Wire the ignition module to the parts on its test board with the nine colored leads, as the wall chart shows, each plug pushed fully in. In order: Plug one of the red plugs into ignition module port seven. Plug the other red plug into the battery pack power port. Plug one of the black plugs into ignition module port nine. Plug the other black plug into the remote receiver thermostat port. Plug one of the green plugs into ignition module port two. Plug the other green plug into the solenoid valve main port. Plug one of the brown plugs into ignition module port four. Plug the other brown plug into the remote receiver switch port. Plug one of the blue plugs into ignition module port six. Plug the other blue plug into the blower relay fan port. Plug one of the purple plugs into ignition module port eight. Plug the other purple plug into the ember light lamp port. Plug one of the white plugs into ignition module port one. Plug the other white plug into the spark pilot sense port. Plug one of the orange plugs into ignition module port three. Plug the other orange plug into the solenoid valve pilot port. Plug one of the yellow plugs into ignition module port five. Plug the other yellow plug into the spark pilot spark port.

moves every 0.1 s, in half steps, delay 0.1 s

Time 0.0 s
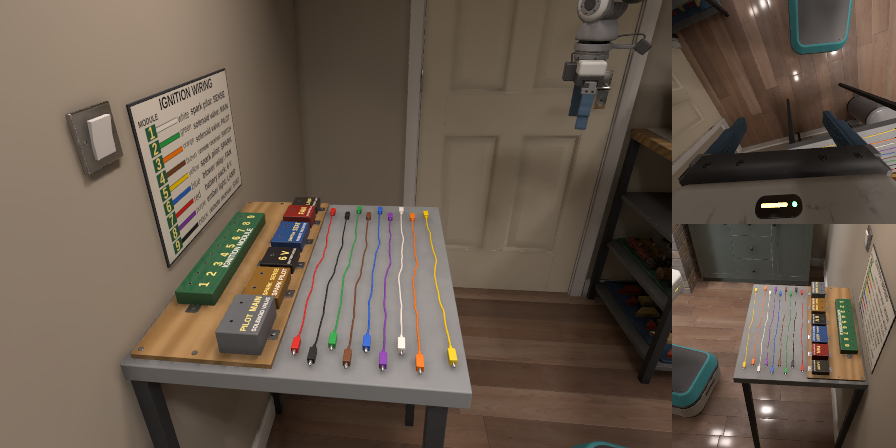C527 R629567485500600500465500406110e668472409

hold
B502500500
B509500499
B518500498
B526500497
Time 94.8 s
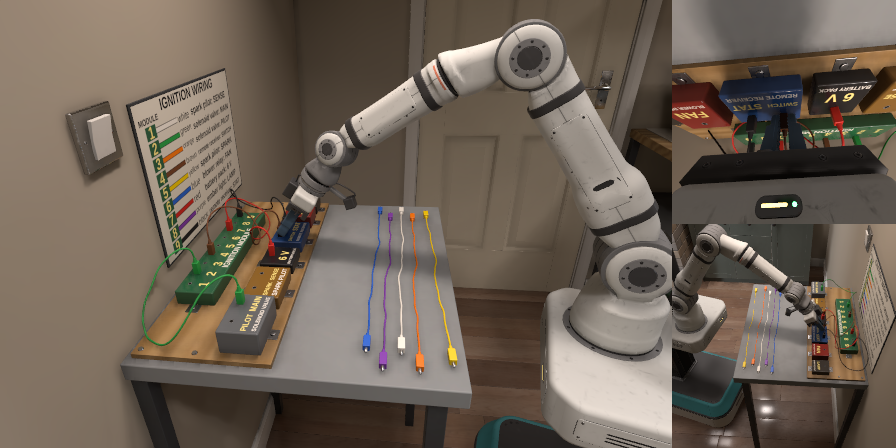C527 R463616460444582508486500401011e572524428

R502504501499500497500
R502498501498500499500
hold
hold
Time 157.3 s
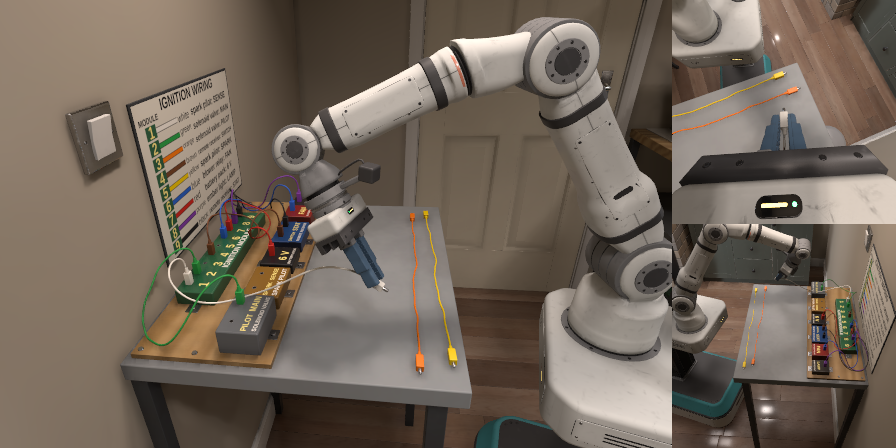C527 R509598386543586474459493409011e571522406

R404460563518490549500
R399470567519490552500
R396474568519490554500
R395476570519490554500
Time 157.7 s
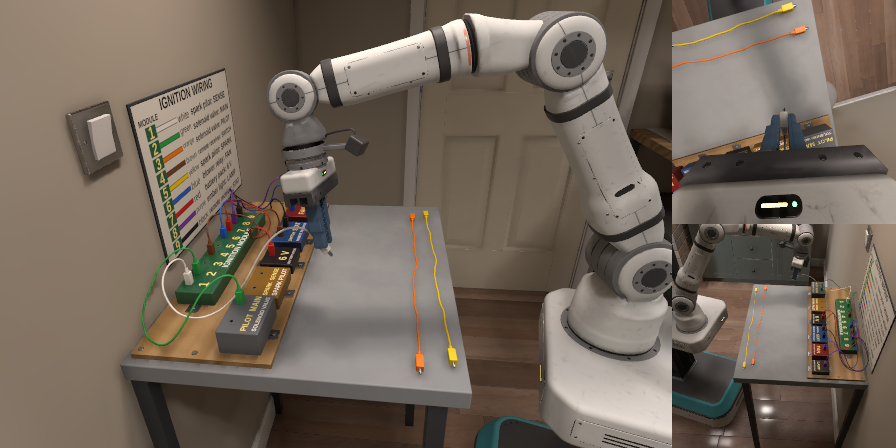C527 R488589400509599489469492405011e574520408

R393480569519490554500
R395486570519490554500
R403498567519490552500
R424528555516490549500
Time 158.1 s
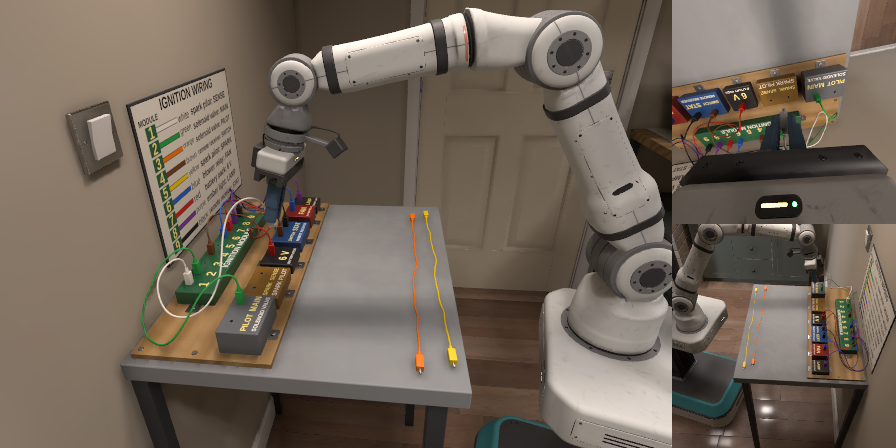C527 R465585415471596501479495402011e574520410

R449558541515492542500
R478580524512494530500
R501592509506496519500
R512584502503498510500
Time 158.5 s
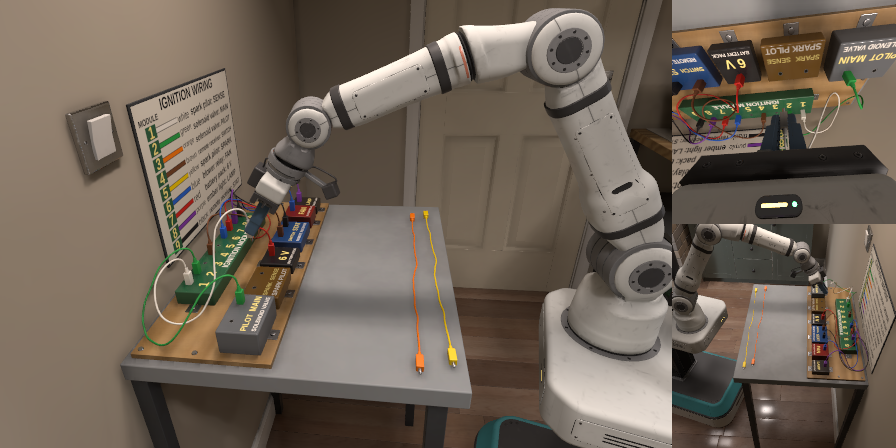C527 R456598422446584507486500401011e575520412

R513564499
R510542497
R507526498
R504512501
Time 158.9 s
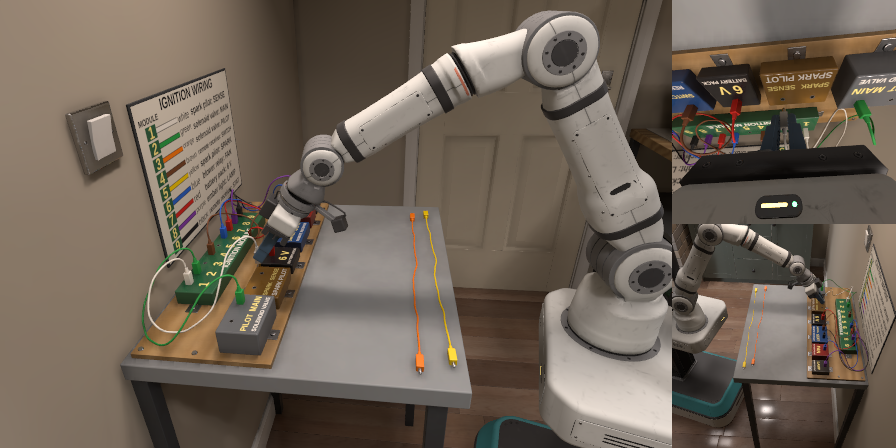C527 R458610422444582508487500401011e574520412

R502506501
hold
hold
hold
R502506501
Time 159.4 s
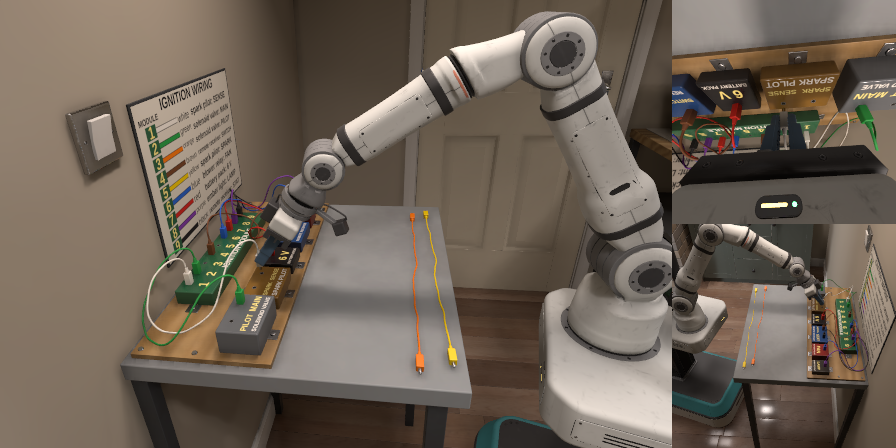C527 R458611422444582508487500401011e574521412

R503512499
R503512499
R500508500
R500508500
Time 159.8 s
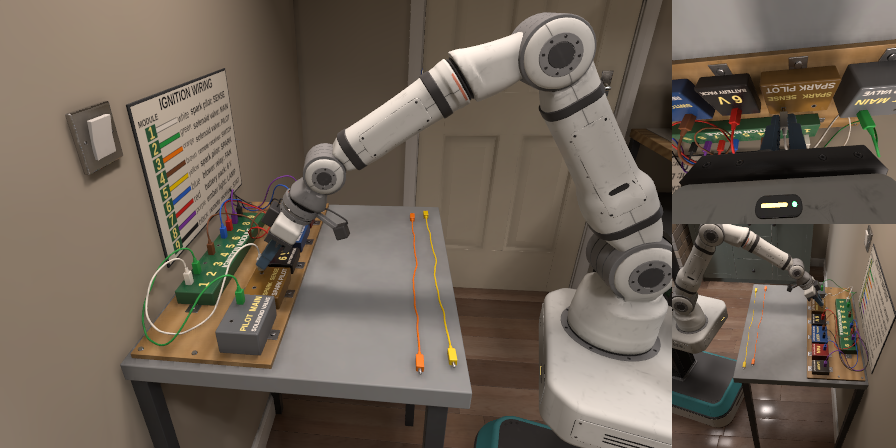C527 R459613422444582508487500401011e573521412

R502512501499500497500
R500520500500500496500
R500530500498500493500
R500538500499500491500
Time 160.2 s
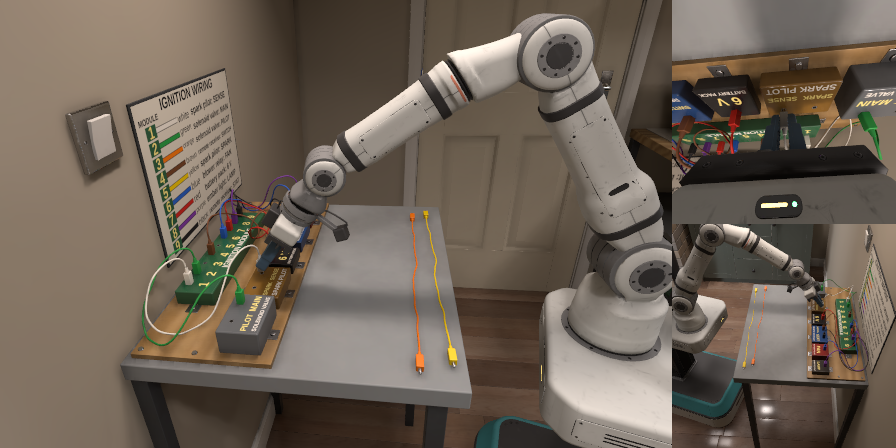C527 R458614422444582508487500401011e572521412

R500546500
R500556500500502489500
R500564500499500487500
R499558502499500487500
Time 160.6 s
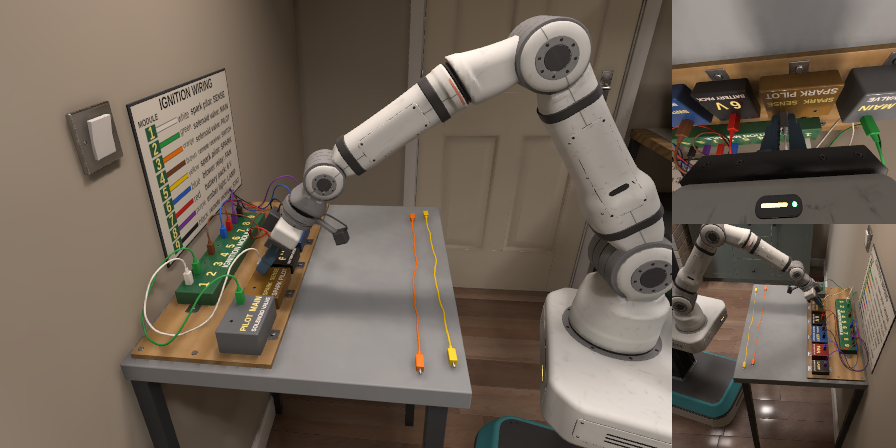C527 R458616422444582508486500401011e571522412

R499554502
R500530500498500493500
R502506501501500498500
R502500501
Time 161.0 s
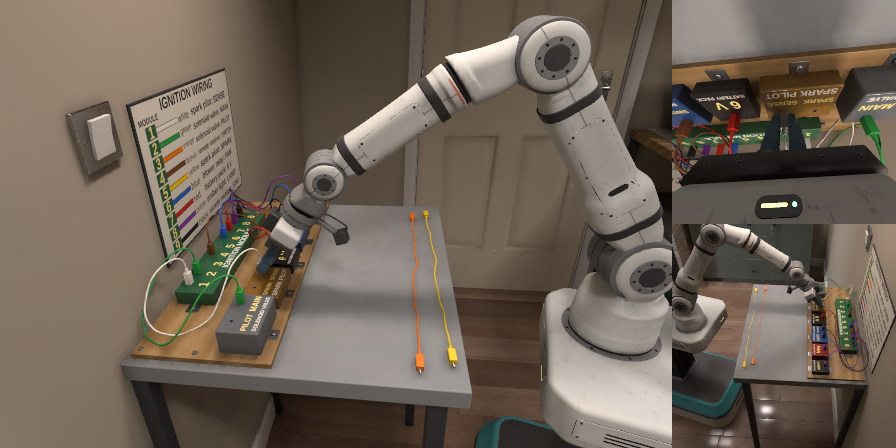C527 R458616422444582508486500401011e571522412

R502498501500500500500
hold
hold
R502498501500500500511
hold
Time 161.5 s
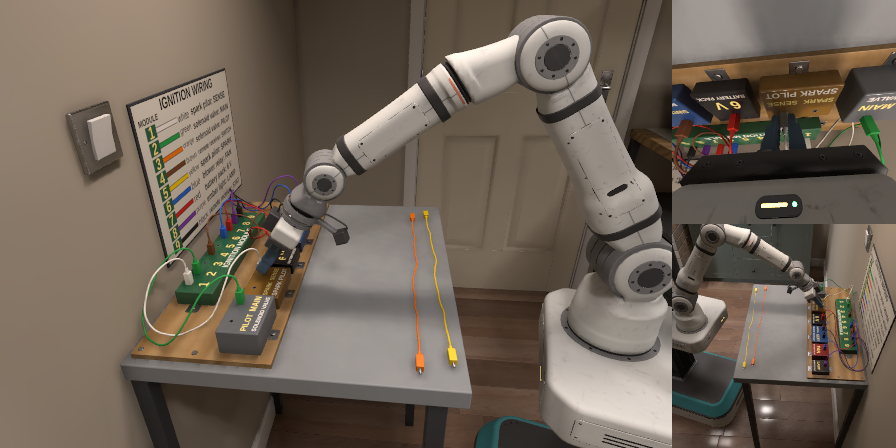C527 R458616422444582507486500401011e572522412

hold
hold
hold
hold
R510486497
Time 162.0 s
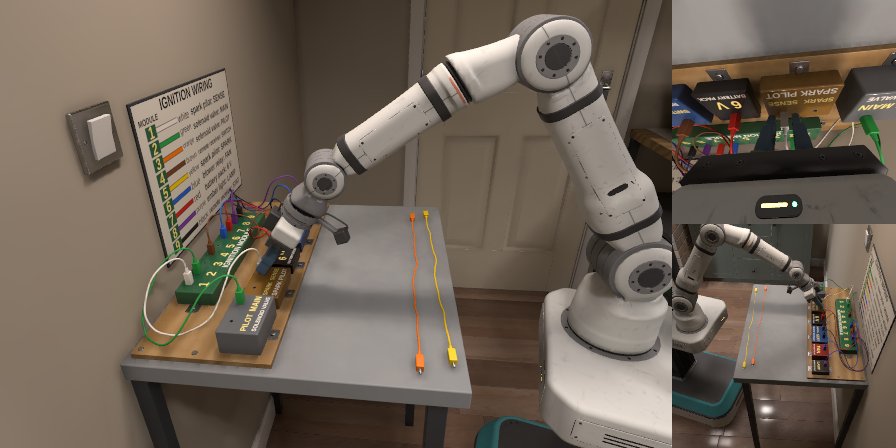C527 R459615422444582507486500401022e572522412

R521470495497504497500
R539448493488510491500
R551434489480518484500
R559428484470526476500
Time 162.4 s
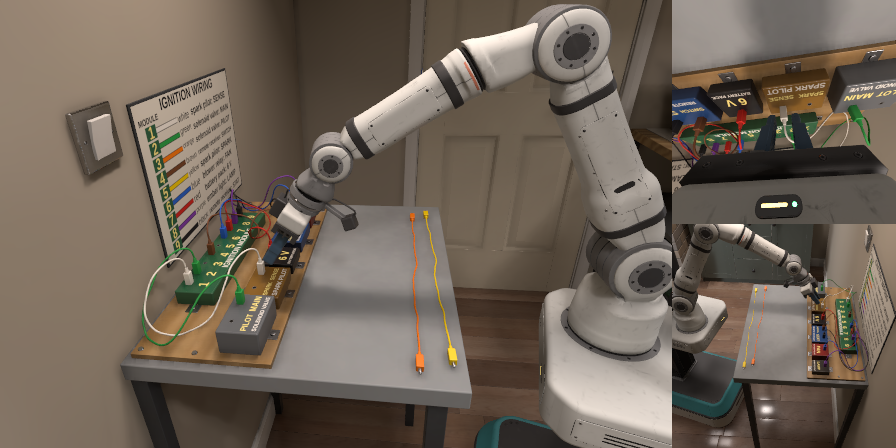C527 R465607421448585505481495402022e578519412

R565434475462534471500
R569446468459536468500
R576458462457536467500
R578472456457538467500
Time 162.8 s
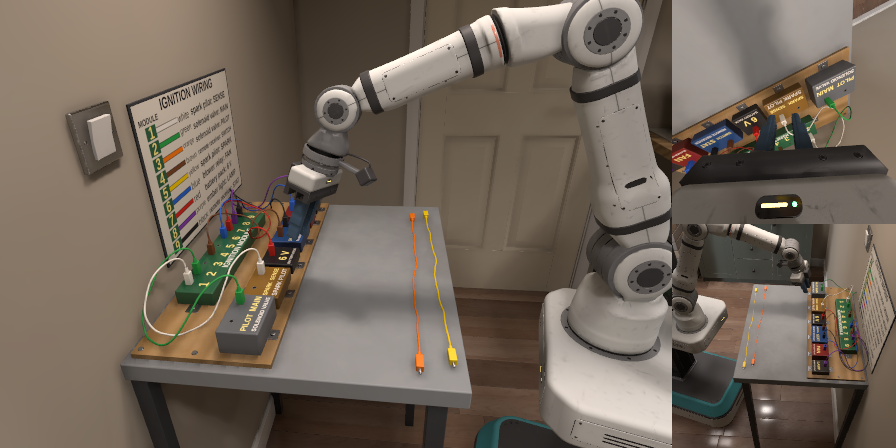C527 R479594415467594491454476414022e587514412

R577482454457538467500
R578496450457538465500
R578506450457538465500
R575516453457538467500
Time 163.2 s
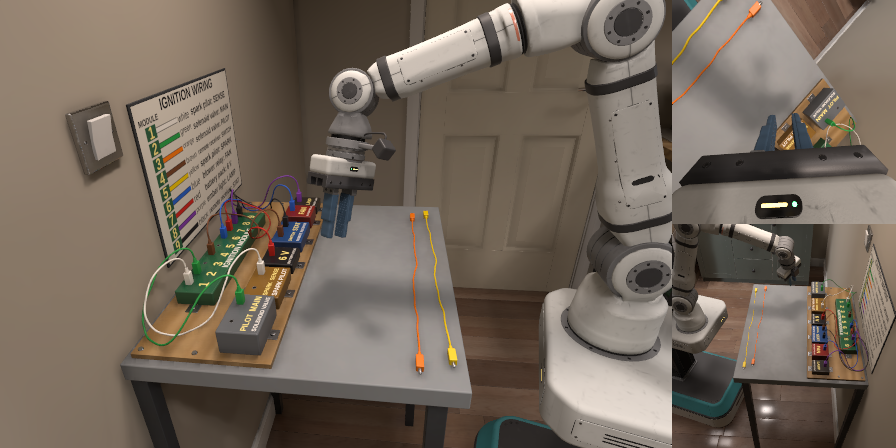C527 R496591405484593468426467442022e593512413

R572524454457538467500
R570532455457536467500
R569538457457536467500
R564544460457538467500
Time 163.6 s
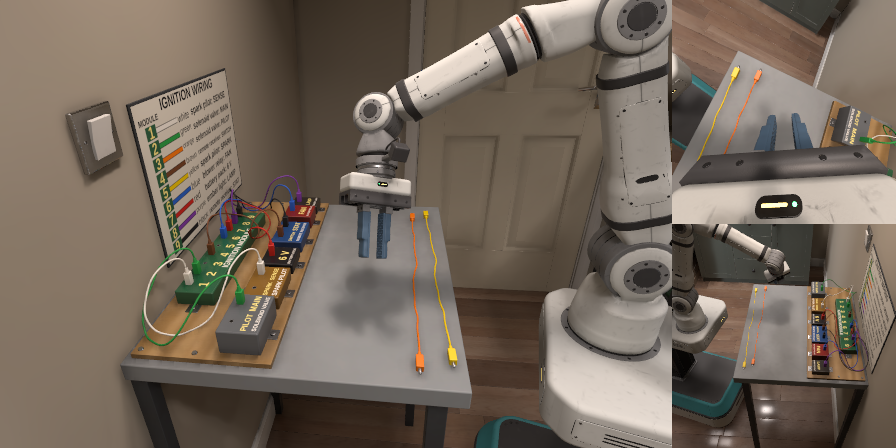C527 R512597395493581442407474476022e599510413

R559548460459536468500
R553552460464532472500
R545554459469528476500
R532552461478518483500
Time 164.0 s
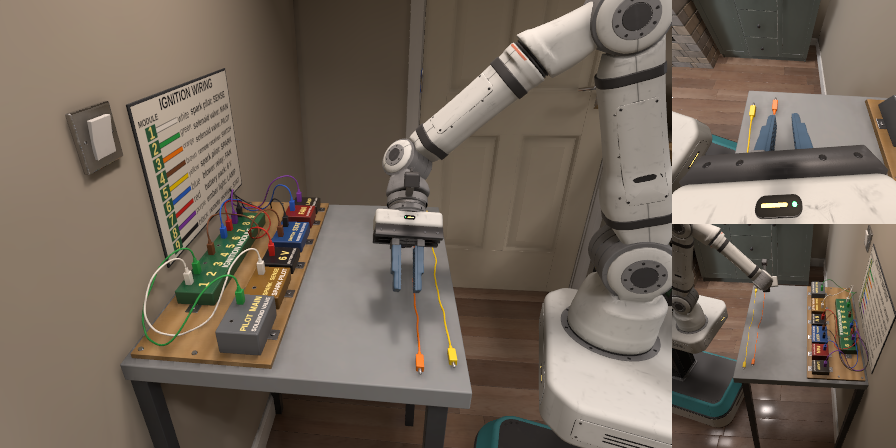C527 R524608386491563423400494507022e599510415

R517548466490510492500
R507534475497504497500
R503522486
R500510494
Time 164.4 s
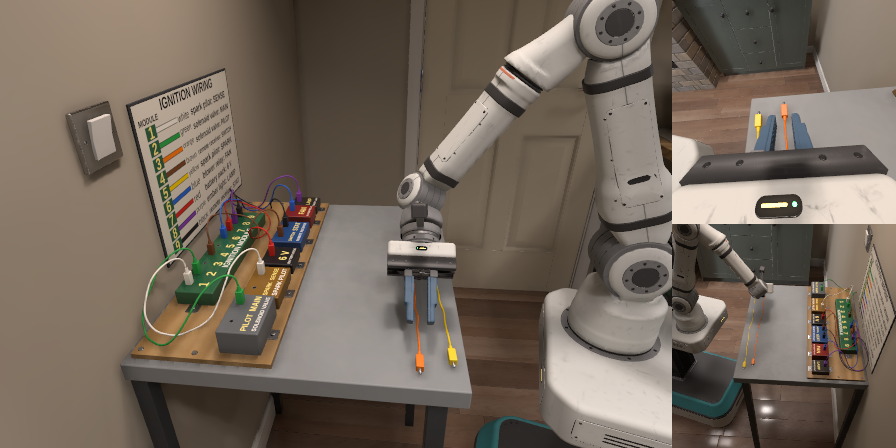C527 R528617380489558419401501514022e593512415

R500504496
hold
hold
hold
R498502493
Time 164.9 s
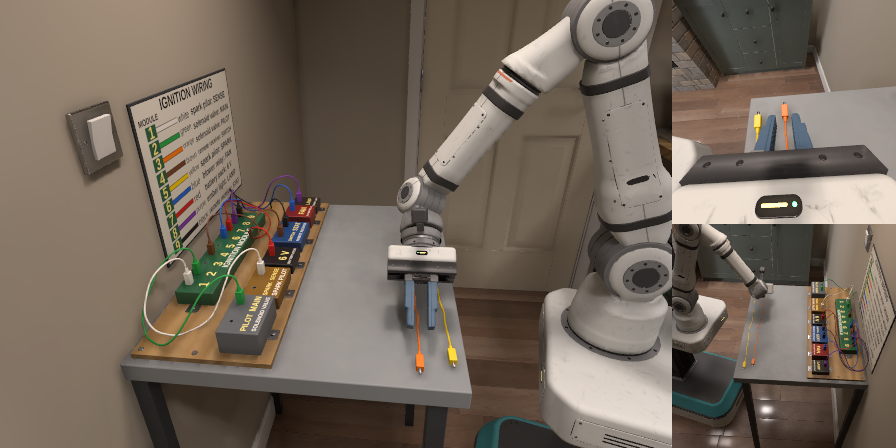C527 R528618379489558419401501514022e592512415

R497506484499500502500
R495512473
R495518466497502501500
R495522466
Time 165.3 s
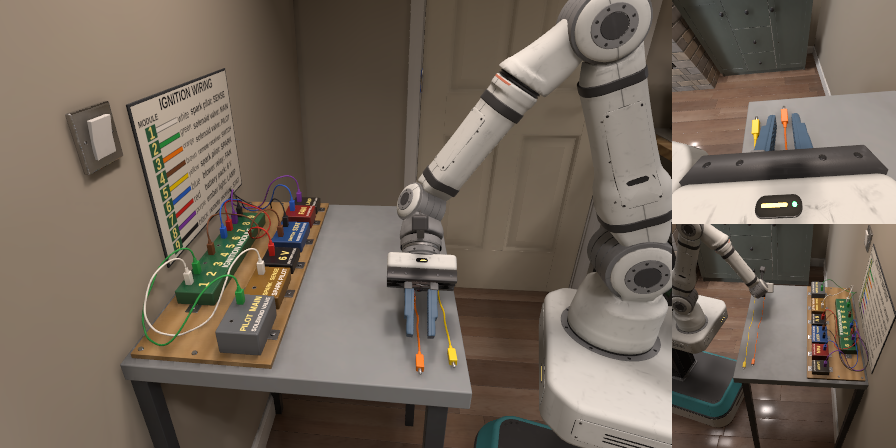C527 R527620374489557419401500514022e591513414

R497524473500502500500
R498524482
R499522491
R499516497
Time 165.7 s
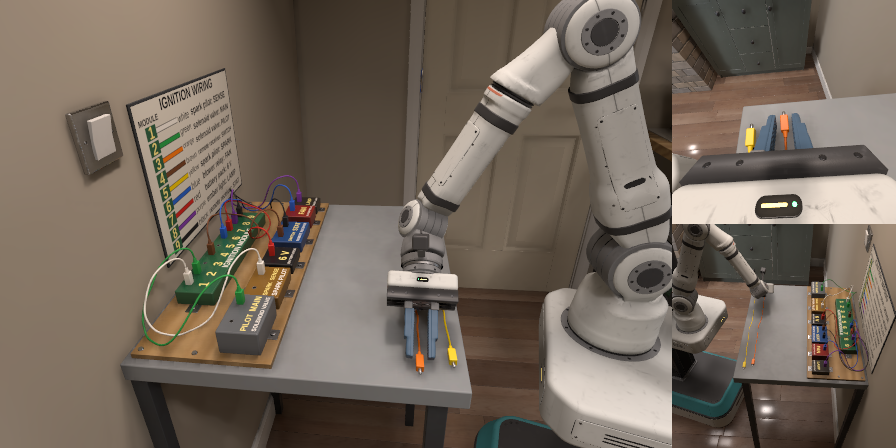C527 R527625369488557419401500515022e586515412

R500510500
R500504500
hold
R500504500500500500478
hold
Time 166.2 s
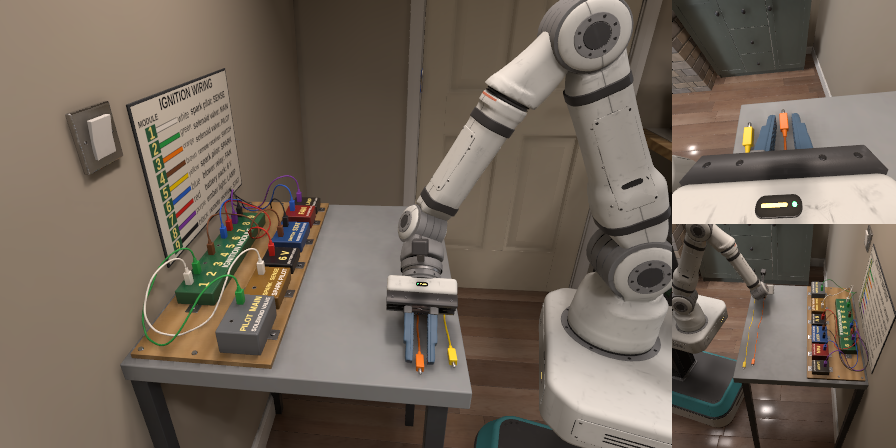C527 R526627369487557418401500515022e584516412

hold
hold
hold
hold
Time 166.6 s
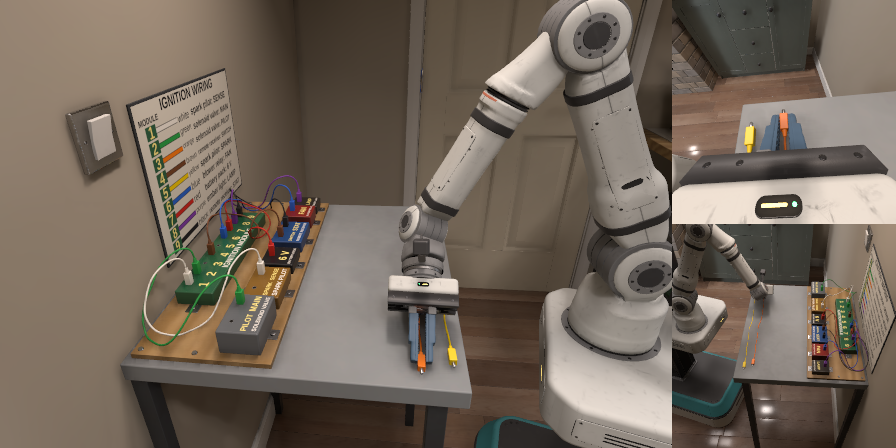C527 R527627369488556418401500515011e584516413

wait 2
R497488503504500501500
R498468506507496505500
R500436511514490509500
R498412516520484514500
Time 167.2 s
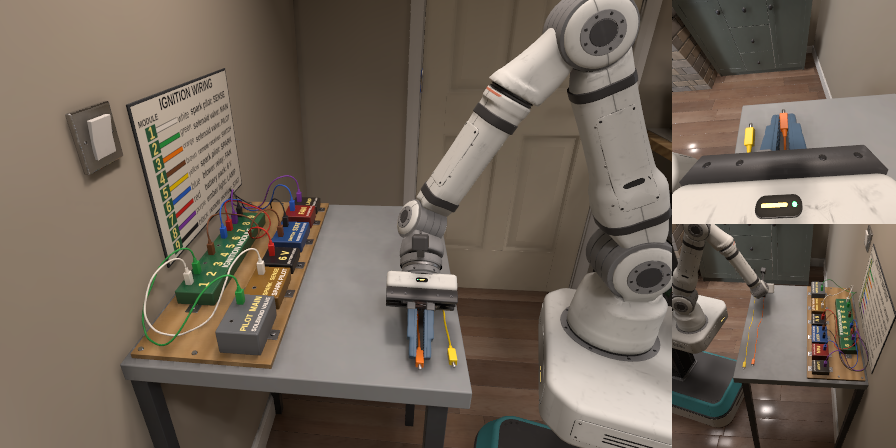C527 R526623370488558419401498513011e587514412

R487402525525476520500
R473406533530472522500
R451422541532472523500
R433436550531470524500
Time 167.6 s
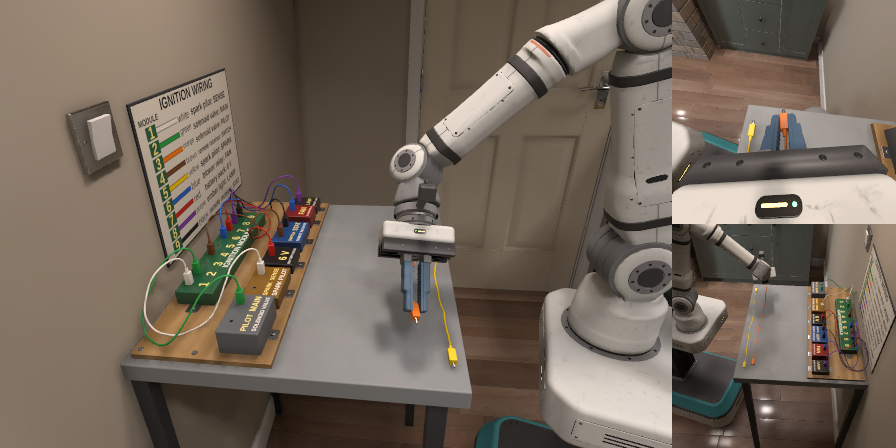C527 R523604375491571430401484496011e604509410

R417458557533470525500
R408472560533470525500
R402482562535470526500
R398486563535470526500
